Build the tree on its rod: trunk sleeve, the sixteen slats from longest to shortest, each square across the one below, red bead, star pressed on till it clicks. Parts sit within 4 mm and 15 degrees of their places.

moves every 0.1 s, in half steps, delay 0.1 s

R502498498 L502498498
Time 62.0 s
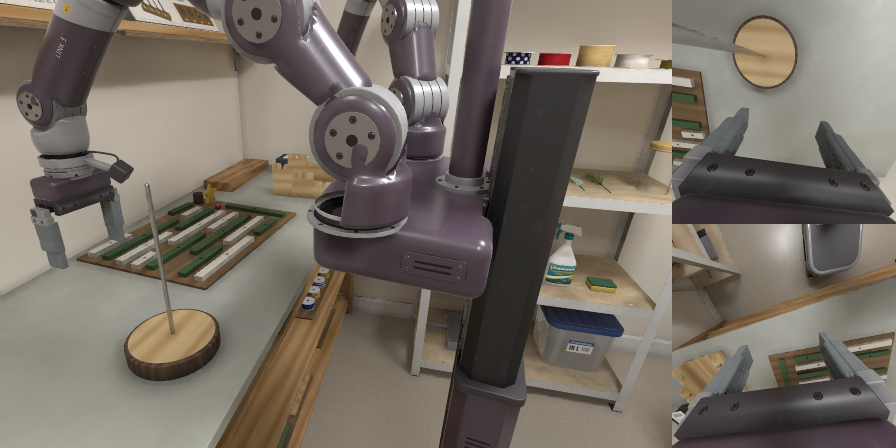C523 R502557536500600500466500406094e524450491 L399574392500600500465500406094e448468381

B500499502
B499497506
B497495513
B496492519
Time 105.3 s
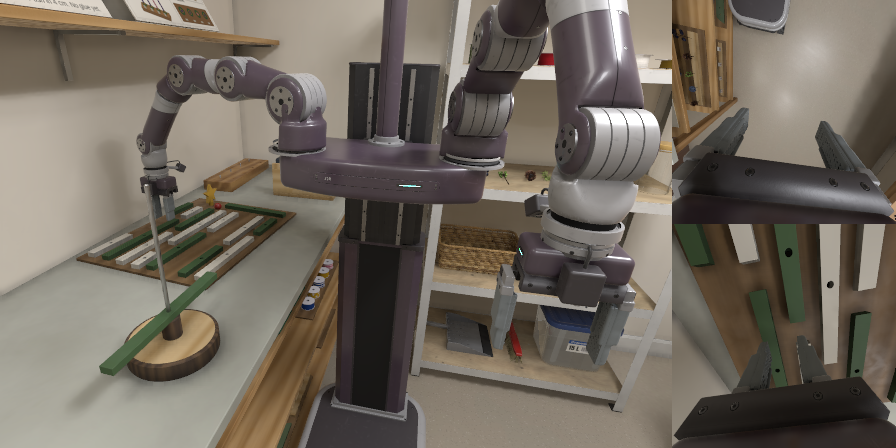C523 R367617531502600499595498470038e409509507 L561573338500600500598500479094e566468388

R484504527
R491502517
R497500508
hold
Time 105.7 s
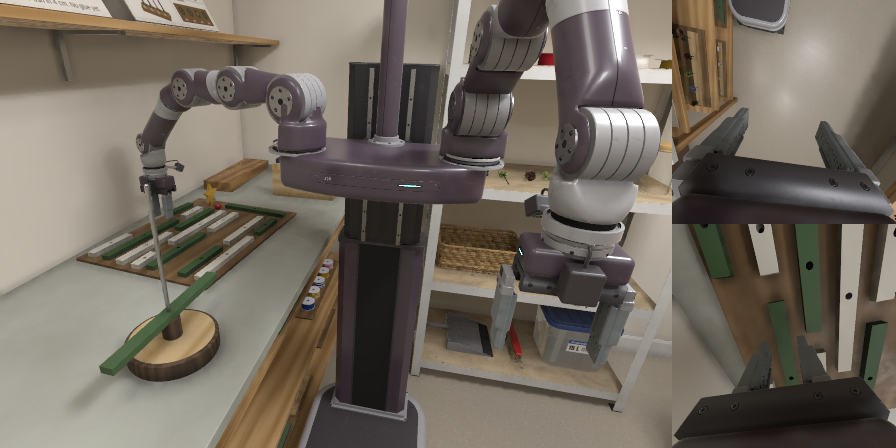C523 R364619537501600499595498469038e410517510 L561573338500600500598500479094e566468388

hold
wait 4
R502498496
hold
hold
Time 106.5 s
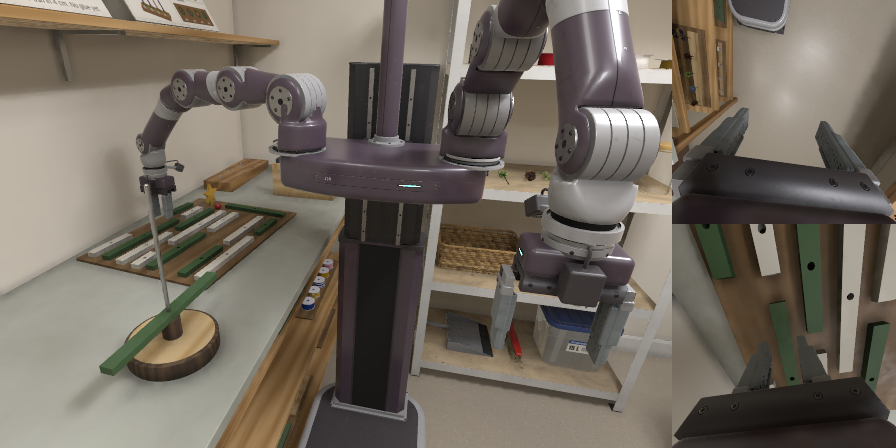C523 R364619536501600499595499469038e410517510 L561573338500600500598500479094e566468388

hold
R502512500
R500528498502502500500
R500540498
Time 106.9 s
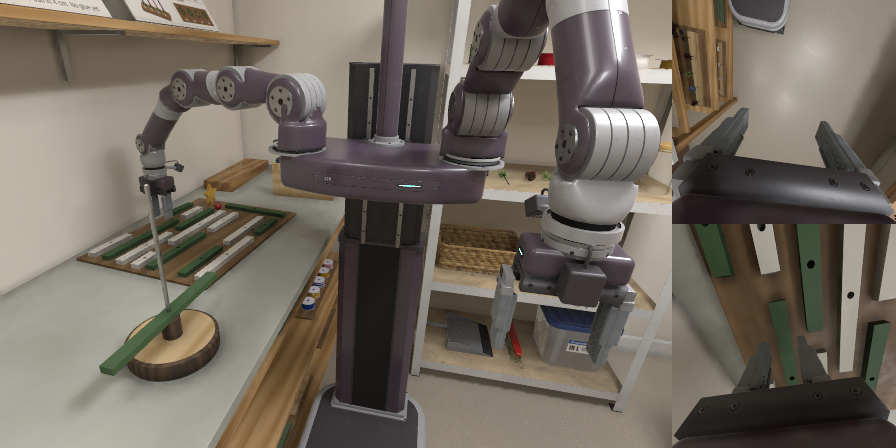C523 R363619536501600499595499469038e410518510 L561573338500600500598500479094e566468388

R502540500
R502530500
R502516500
R502506500
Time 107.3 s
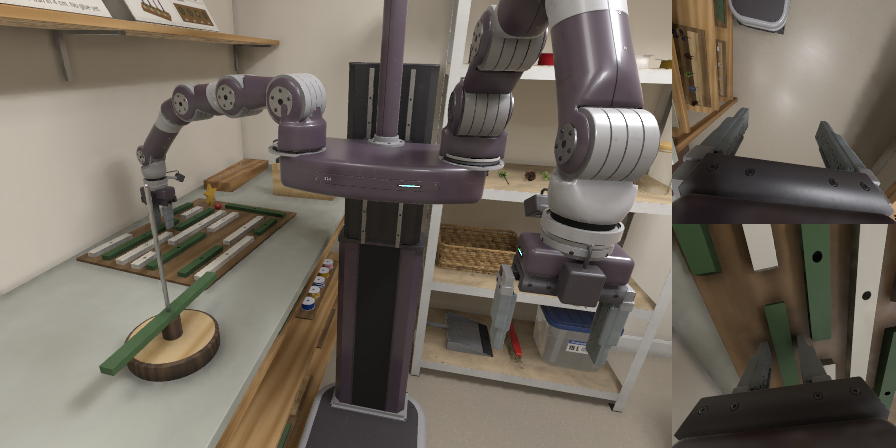C523 R363628536501600500595499469038e410526509 L561573338500600500598500479094e566468388

hold
hold
R502498502500500500462
hold
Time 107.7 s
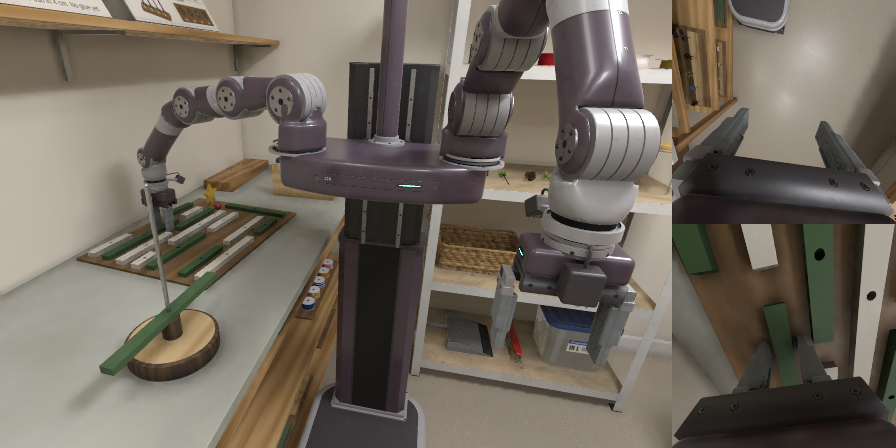C523 R363629536501600500595499469038e410528509 L561573338500600500598500479094e566468388

R502498500
hold
hold
hold
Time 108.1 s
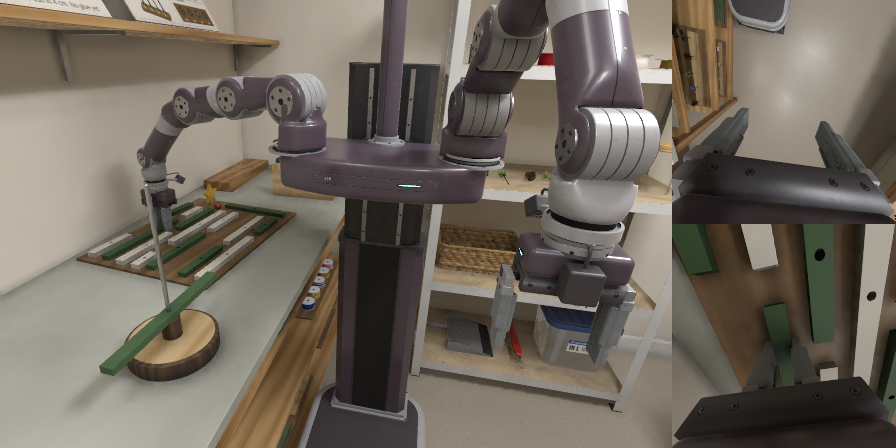C523 R363629536501600500595499469023e410528509 L561573338500600500598500479094e566468388

R502494500
R502476500
R504454498
R510432479500508500500
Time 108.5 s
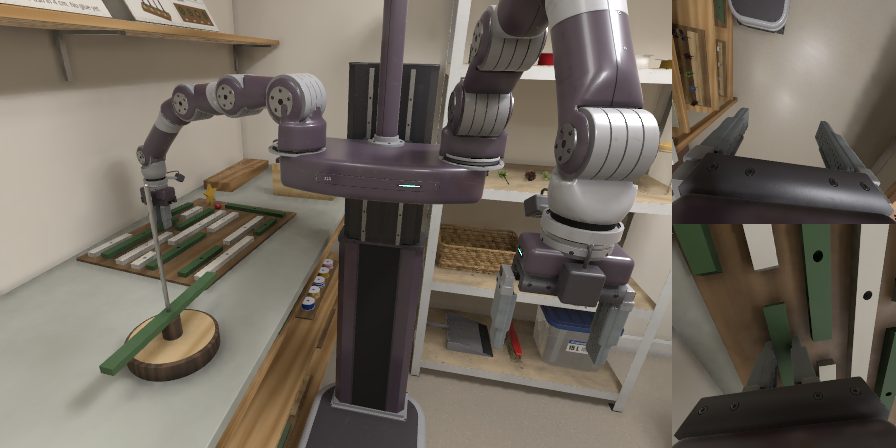C523 R363626536501600501595499469023e409526509 L561573338500600500598500479094e566468388

R520420456498516500500
R530422433498524500500
R537432417498530498500
R540440408498532498500
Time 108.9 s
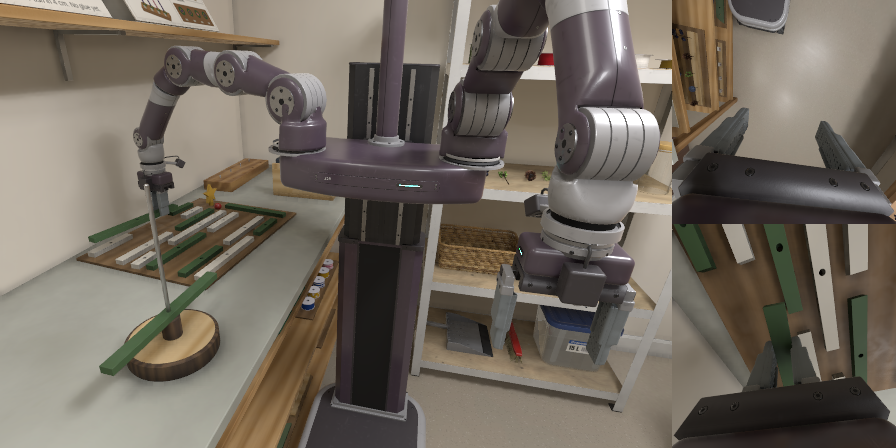C523 R367611526500600501590501456023e409504506 L561573338500600499598500479094e566468388

R540440408498532498500
R540440406498532498500
R542440406498534498500
R542440408498534498500
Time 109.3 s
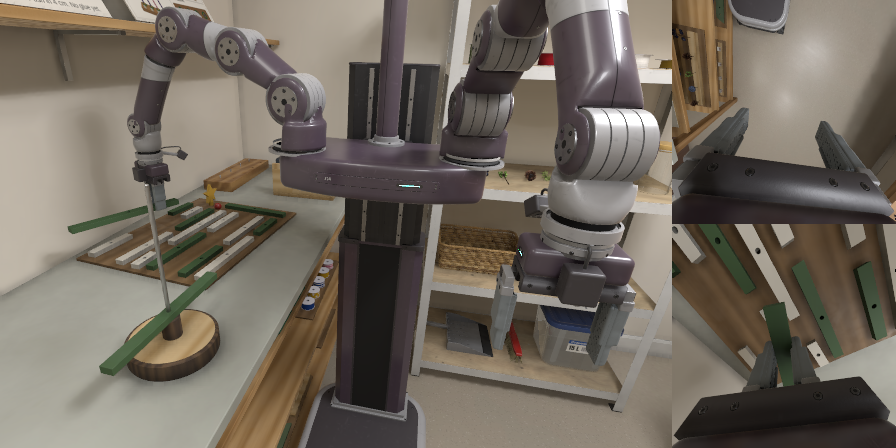C523 R375599507500600501577501437023e412485495 L561574338500600499598500479094e566468388

R540440408498532498500
R540440408496532498500
R540440408496534498500
R540440408498534498500
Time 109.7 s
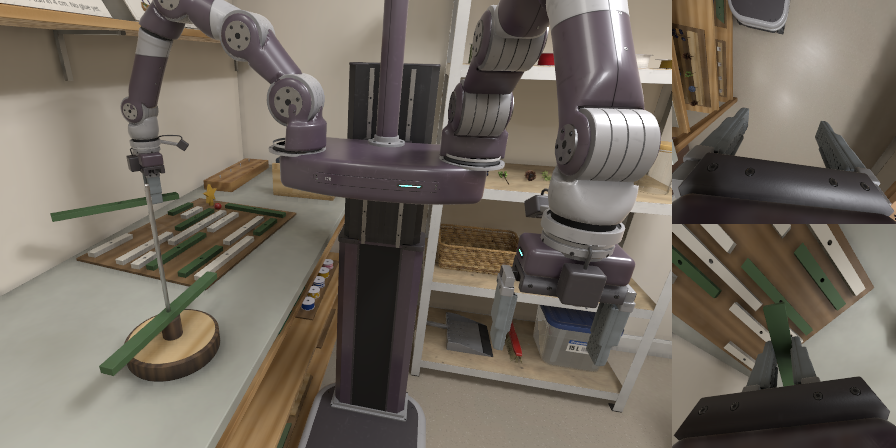C523 R383587488500600501560501420023e418471483 L561574338500600500598500479094e566468388

R541442410498532498500
R542440408498532500500
R542440408498532500500
R542440408498534498500
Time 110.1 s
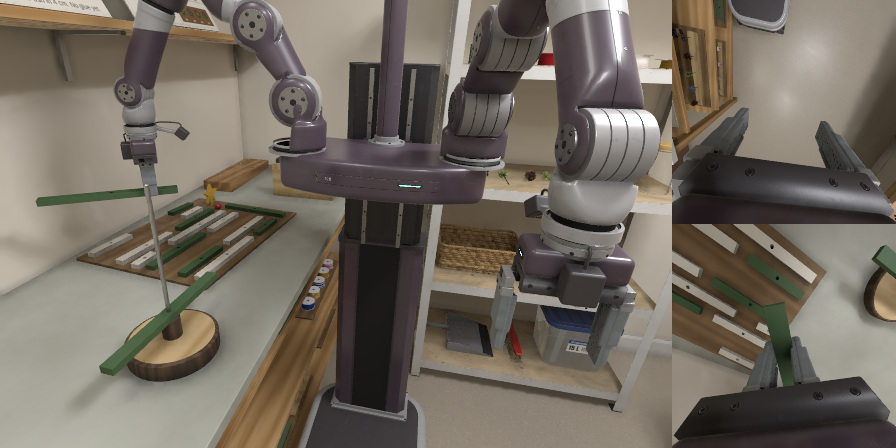C523 R391575469499600501540501408023e427459471 L561574338500600500598500479094e566468388

R541440410496534498500
R541440410496532498500
R541440410498532498500
R540440408498532498500
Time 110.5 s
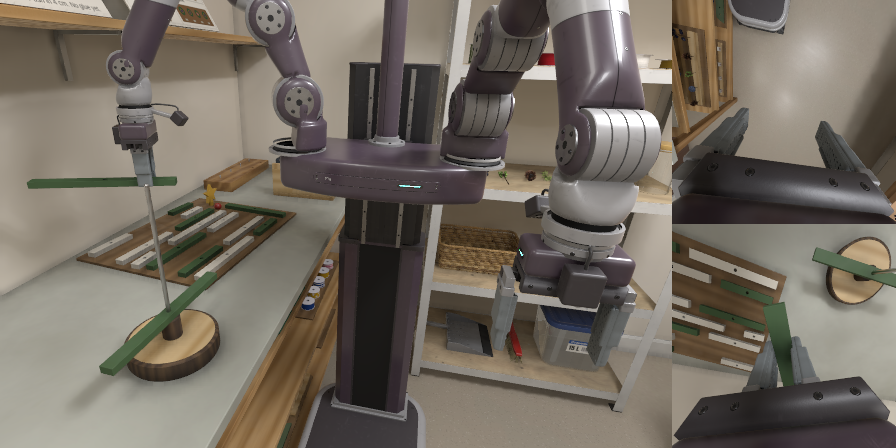C523 R399563451499600501517501402023e440451461 L561574338500600500598500479094e566468388

R540442408498532498500
R542442408498532498500
R540444408498532498500
R541450410498528498500
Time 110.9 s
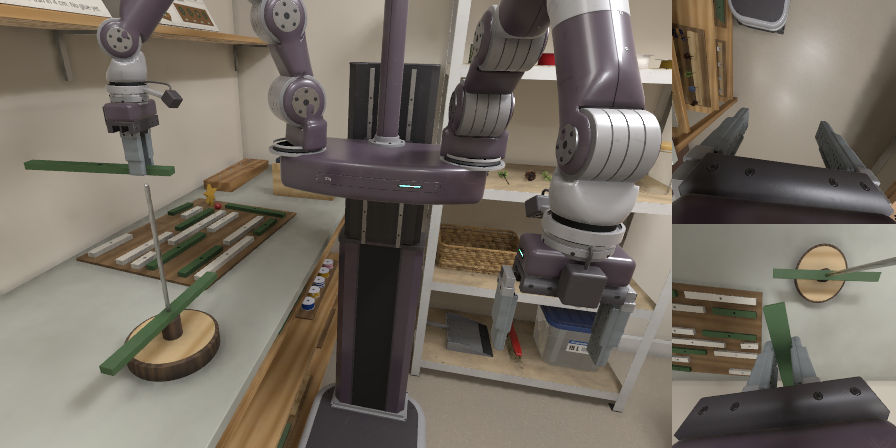C523 R408551432500600502494502400023e451446456 L561574338500600500598500479094e566468388

R537456415498524498500
R534468425498518498500
R529476435498512498500
R522486450498508498500
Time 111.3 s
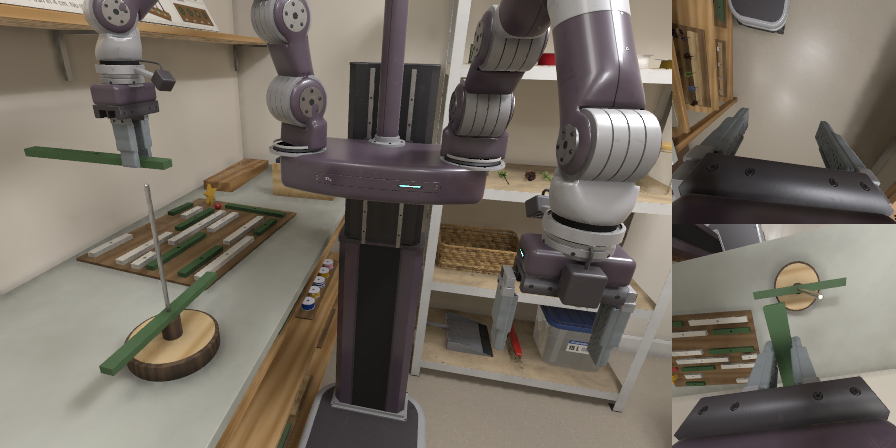C523 R415543415500600502479501402023e457444451 L561574338500600500598500479094e566468388

R517490462
R512494475498502500500
R509498485
hold
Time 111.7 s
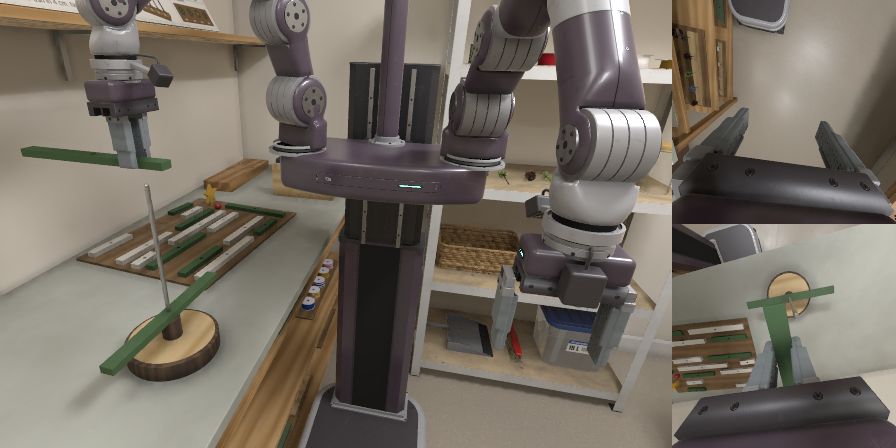C523 R418542408500600501476501403023e458445448 L561574338500600500598500479094e566468388

R502498500
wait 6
R500498504
hold
hold
hold
R520500494
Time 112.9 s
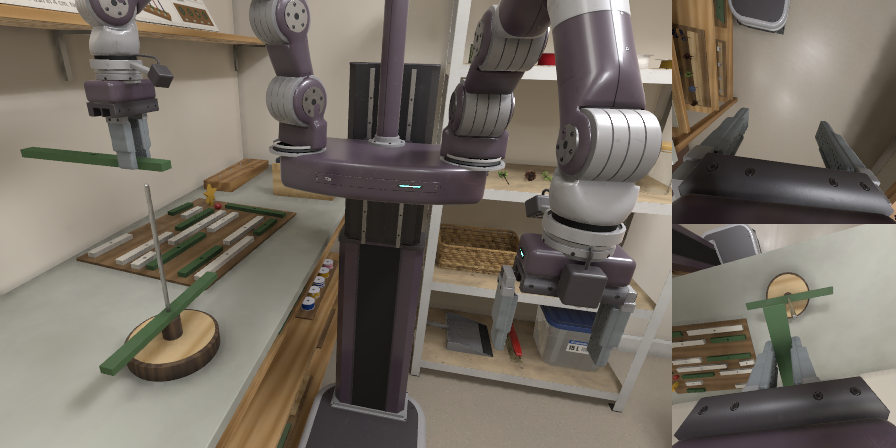C523 R418542407501600501476501403023e458445448 L561574338500600500598500479094e566468388

R539500485
R558502477
R568502472
R572502470
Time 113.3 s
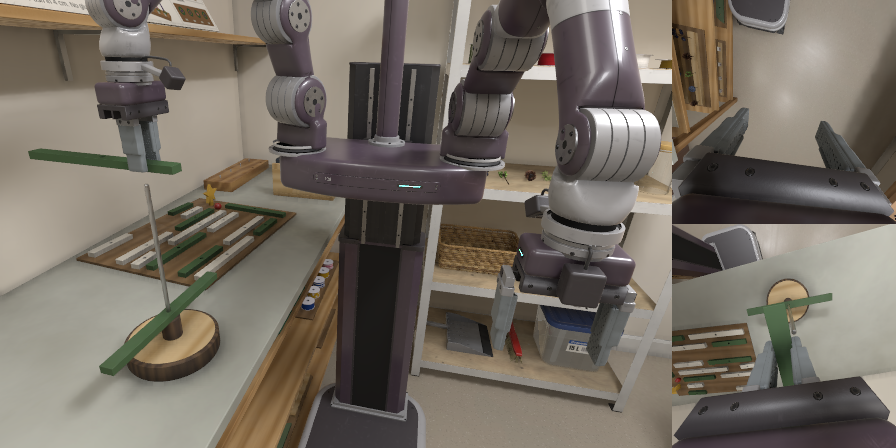C523 R425542404500600501476501403023e461444448 L561574338500600500598500479094e566468388

R572504470
R566504472
R560506475
R541508484
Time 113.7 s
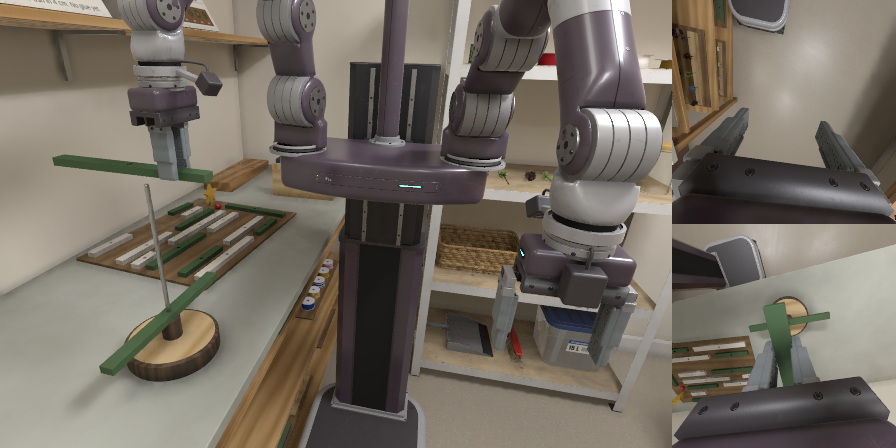C523 R439543398500600501476501403023e466444446 L561574338500600500598500479094e566468388

R521510492
R506506499
hold
hold
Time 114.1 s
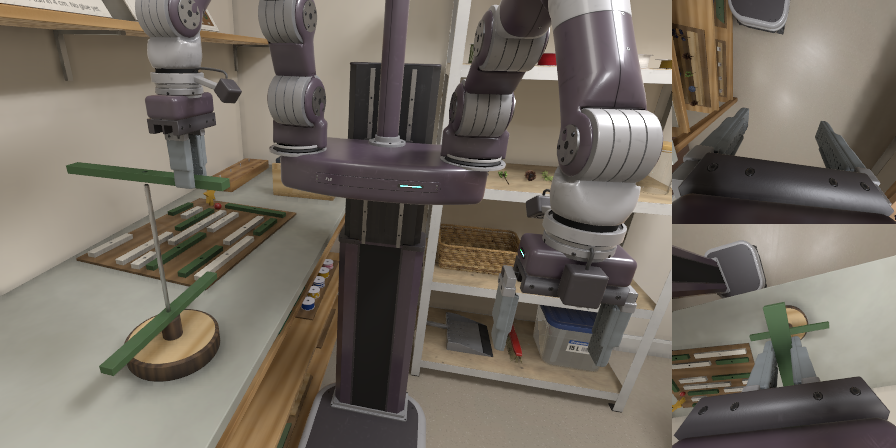C523 R445545395500600501476501403023e467444445 L561574338500600500598500479094e566468388

hold
R500504502500502500500
R500512502
R500514502
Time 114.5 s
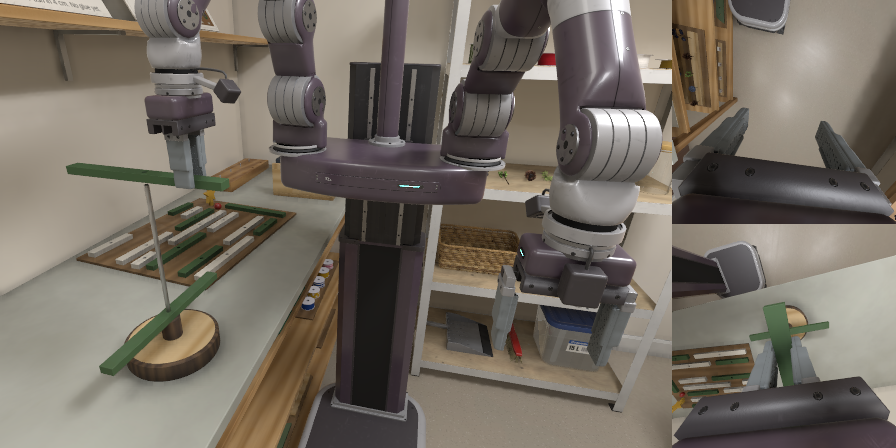C523 R444546395500600501475501403023e467444444 L561574338500600500598500479094e566468388

R500512502
hold
hold
hold
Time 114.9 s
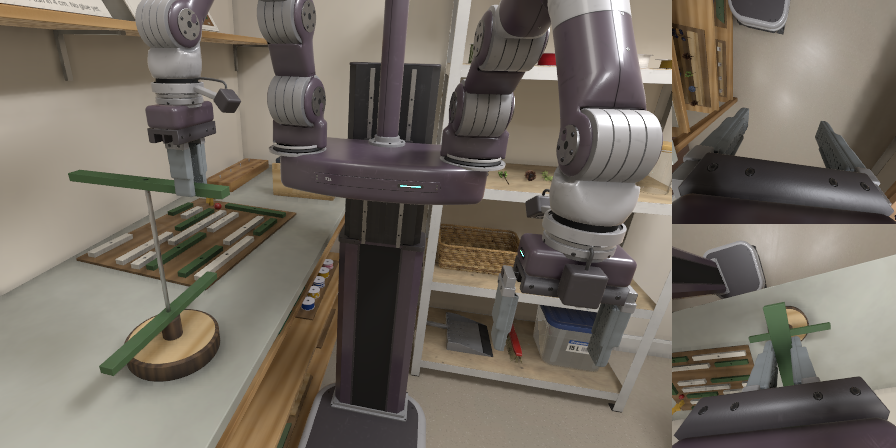C523 R444548395501600501475501403023e466445443 L561574338500600500598500479094e566468388

R500520502
R500546502
R500572502
R500590502
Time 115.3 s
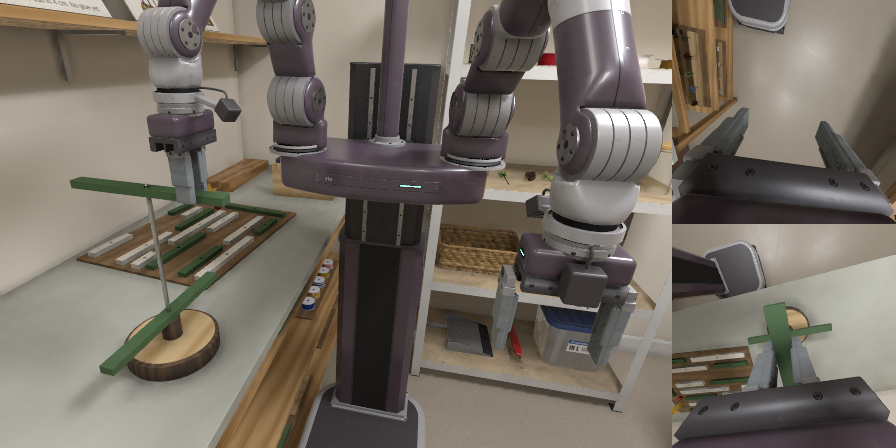C523 R444553395501600501475501403023e465447440 L561574338500600500598500479094e566468388

R500600502e470542434
R500602502e468548430
R500602504e468556430 Le500502496
R500602504
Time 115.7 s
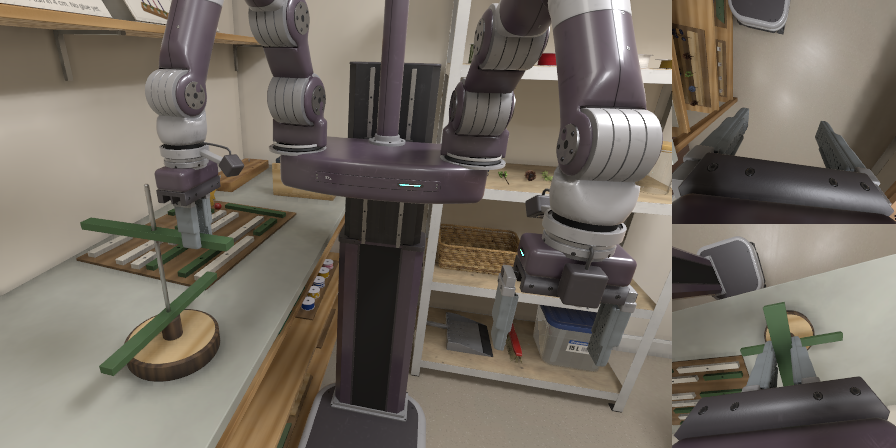C523 R444573395501600502475502403023e459455427 L561574338500600500598500479094e566467388

R500604504
R500602502
R500594502
R500580502
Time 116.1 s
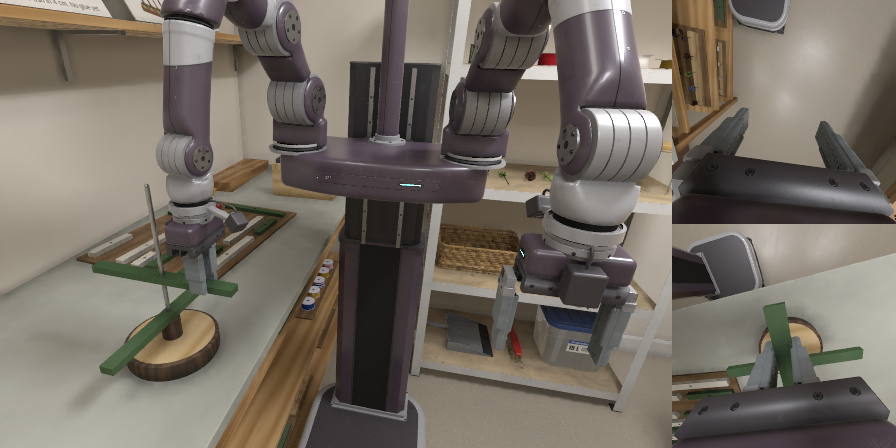C523 R444595396501600501475502403023e453470414 L561574338500600500598500479094e566467388

R502556502
R502532504498500500515
R500510502
R500502502
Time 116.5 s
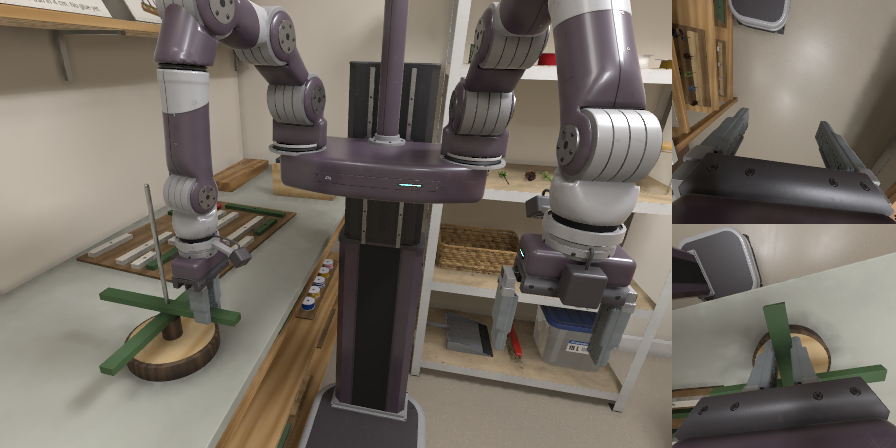C523 R445607396501600501475501403032e450481408 L561574338500600500598500479094e566467388

hold
R502496502
R508480499
R514462505500498500500
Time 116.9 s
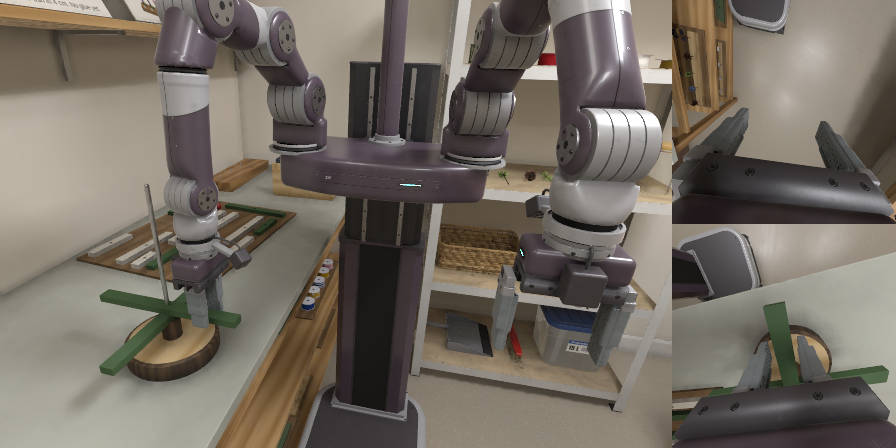C523 R445608396501600500475501403038e450482408 L561574338500600500598500479094e566467388

R513458539500490500500
R508460576500482500500
R497470601500476500500e489466565 Le500502500
R485478610500472500500e487478587 Le500502500
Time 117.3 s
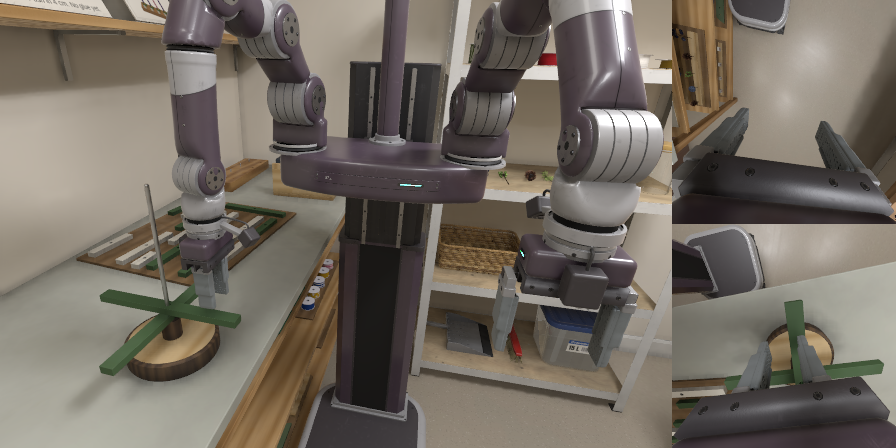C523 R447600403500600500482500402038e451474413 L561574338500600500598500479094e566467388

R467488609500472500500e476492596 Le500502500
R449496603500470498500e464500591 Le500500498
R434504594502470498500e455508586 Le500498498
R423508587502472498500e453514582 Le500498498
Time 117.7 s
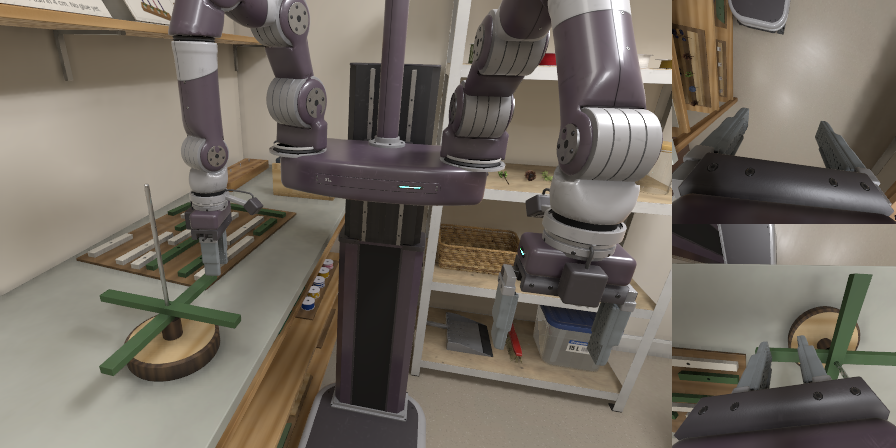C523 R441597424500600500502500400038e447471431 L561573338500600500598500479094e566468388

R417512581500472500500e446518571
R410516576500472500500e445522565 Le500500500
R410518574500472502500
R410516574502474502500
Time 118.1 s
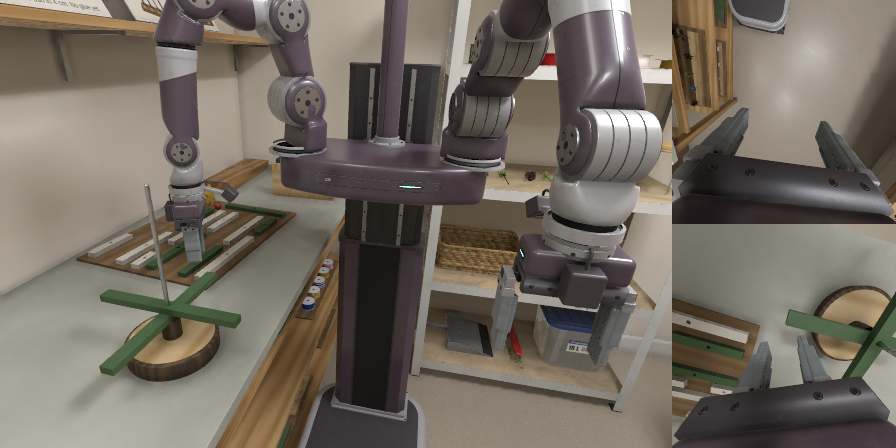C523 R424600440502600499523499403038e436474447 L561574338500600500598500479094e566468388

R414518578502472502500
R419518581502472502500
R425518591502472502500
R434518598502470502500
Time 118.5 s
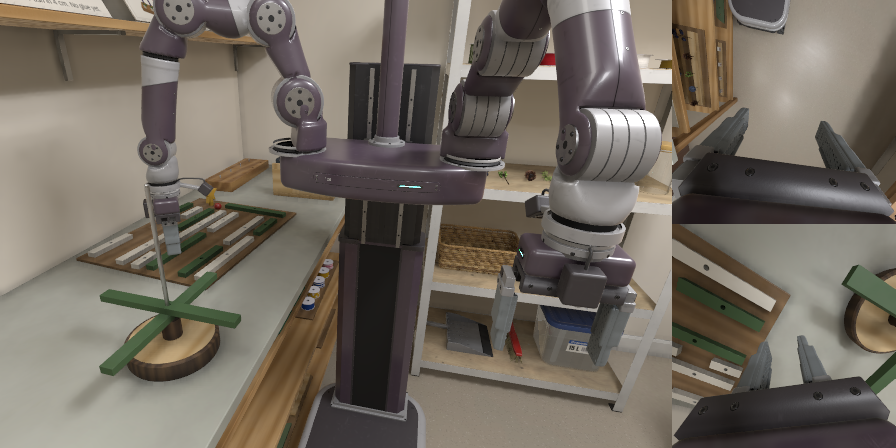C523 R406604454502600499541498409038e426480459 L561574338500600500598500479094e566468388

R451518603502470502500
R463516608502470504500
R477514612502470504500
R488514617502470502500
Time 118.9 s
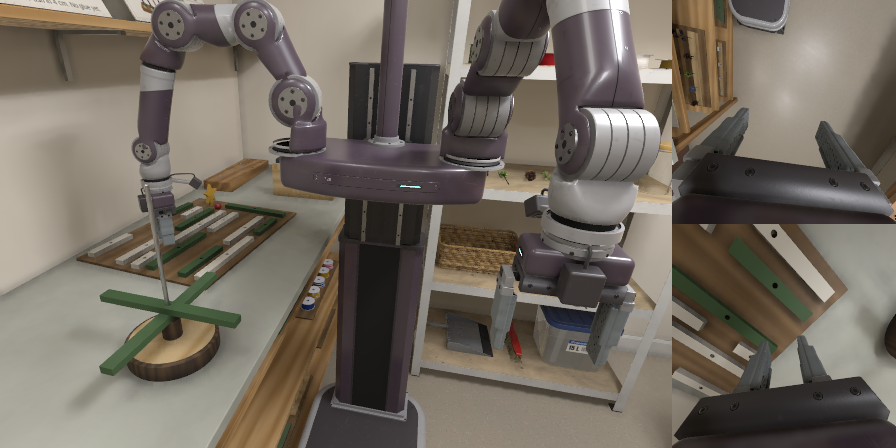C523 R394608474502600499560498420038e420485473 L561574338500600500598500479094e566468388

R500514616502472502500
R506512618502474502500
R510512618502474500500
R512514617502472500500
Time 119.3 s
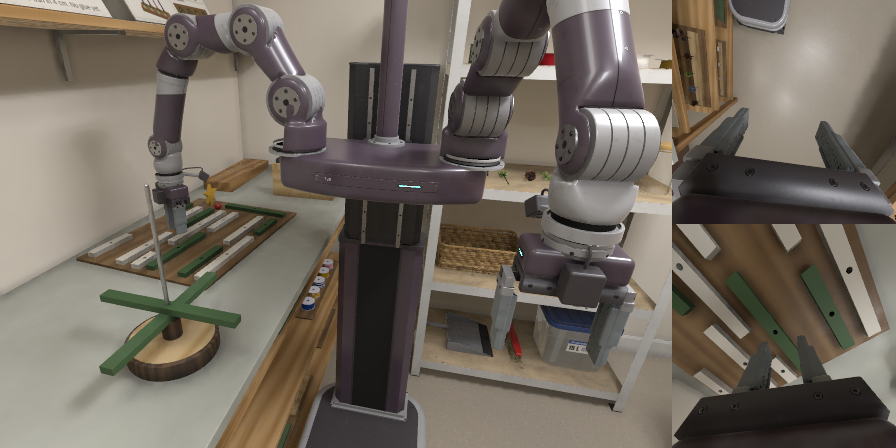C523 R393611497501600499575499433038e420490489 L561574338500600500598500479094e566468388

R512514617504472502500
R512512617504474502500
R510512618502474500500
R512512617502476500500
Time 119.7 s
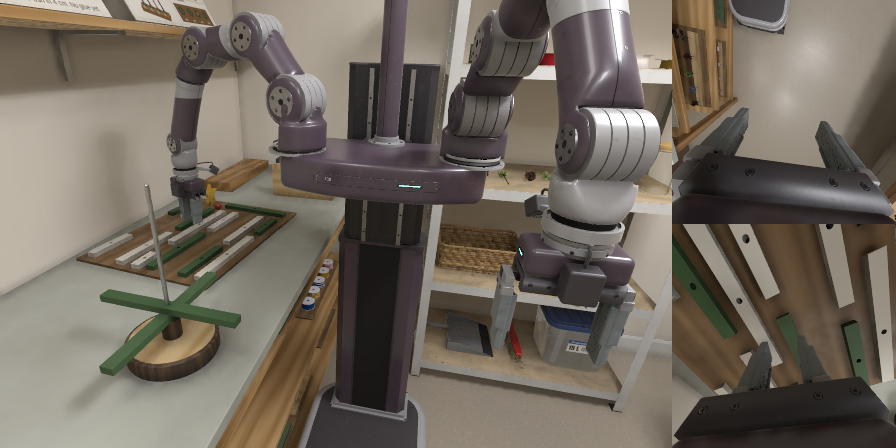C523 R395614521501600499586499449038e422495504 L561573338500600500598500479094e566468388

R511512609502478500500
R511510601502482500500
R509510588502486500500
R508508574502490502500
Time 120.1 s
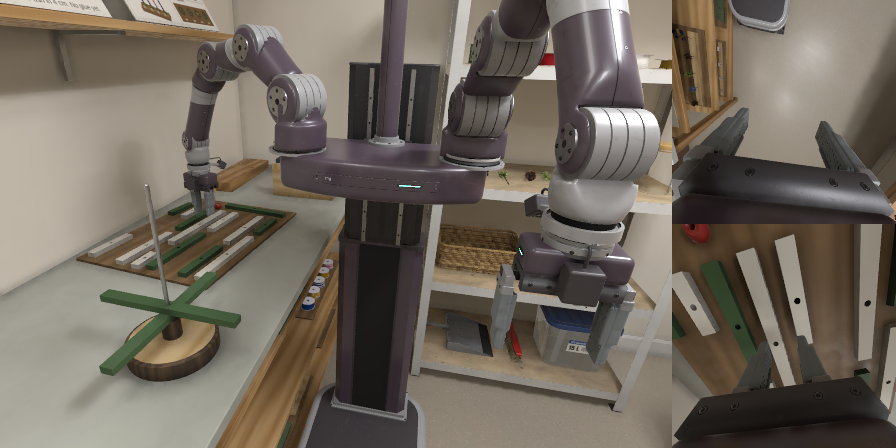C523 R396616543501600499593498463038e426503516 L561573338500600500598500479094e566468388

R507506558502494502500
R506504546502496500500
R505502530502498500500
R503500516
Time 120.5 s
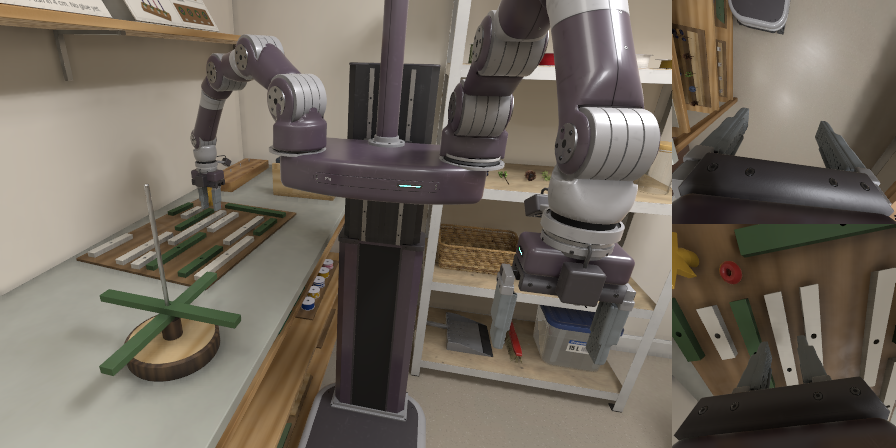C523 R397618556501600499595499469038e428509523 L561573338500600500598500479094e566468388

R503500506
hold
hold
hold
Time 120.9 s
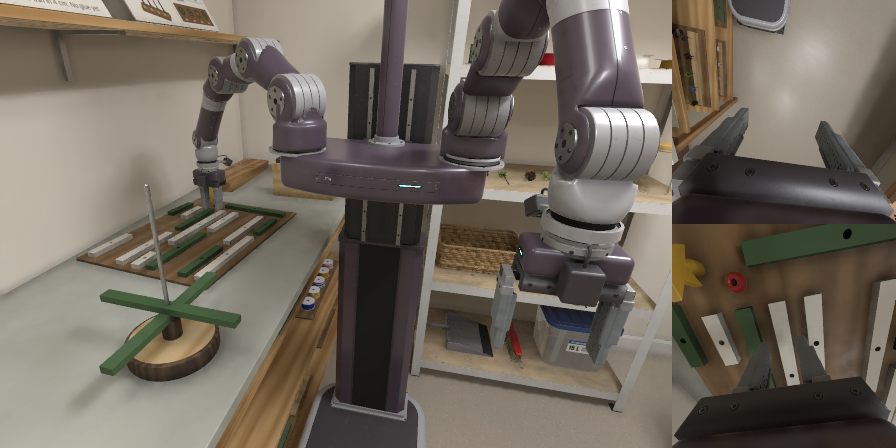C523 R397619558501600500595499469038e428510524 L561573338500600499598500479094e566468388

hold
hold
hold
R502496498
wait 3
R504514498
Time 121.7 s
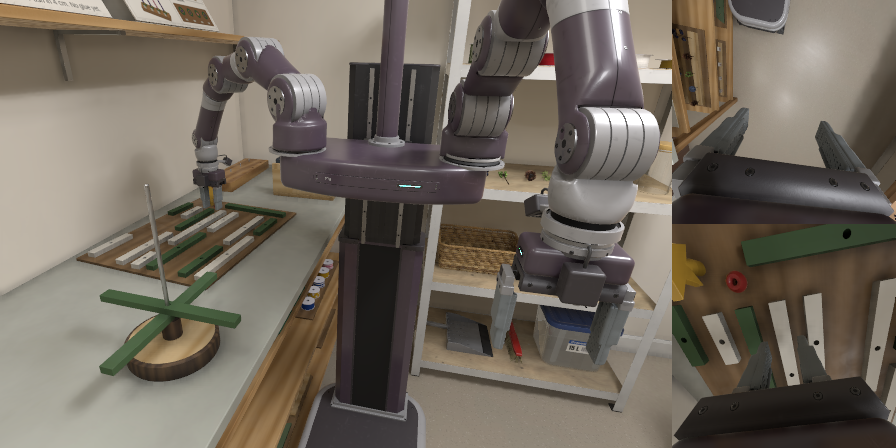C523 R397618558501600500595499469038e428509523 L561573338500600499598500479094e566468388

R502530498
R502540500
R502540500
R502530500
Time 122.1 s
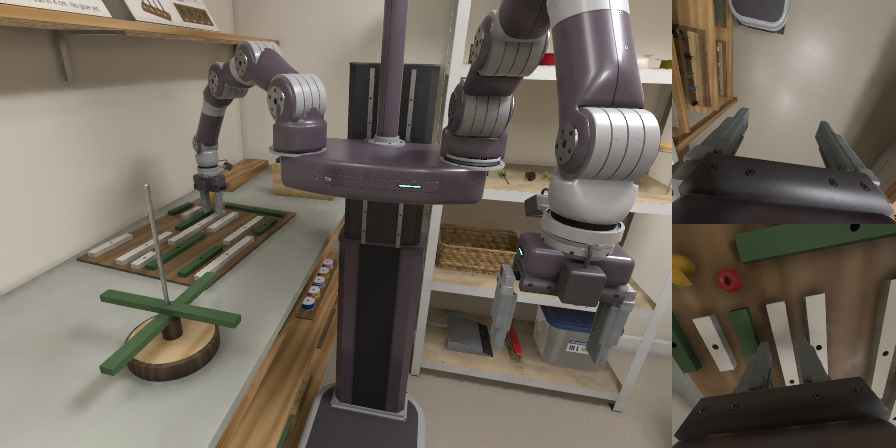C523 R397624557501600500595499469038e428514524 L561573338500600500598500479094e566468388

R502516498
R502506500
hold
R502498500
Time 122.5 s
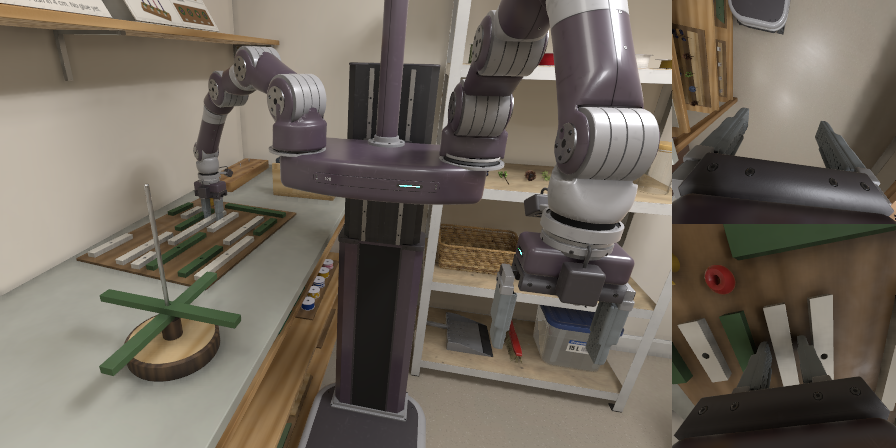C523 R397628557501600500595499469038e428518524 L561573338500600499598500479094e566468388

R502498498500500500462
hold
R502498500
hold
